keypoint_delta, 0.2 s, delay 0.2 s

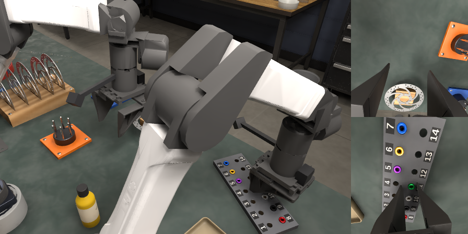R 184 501 425, -2 100 -1, 74 2 67, 28. L -152 418 533, -7 100 -1, -71 -5 70, 75. Camera 525, 0 60 80, 100 0 0

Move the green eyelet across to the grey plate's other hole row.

R497493501501500499507498505 L500500500
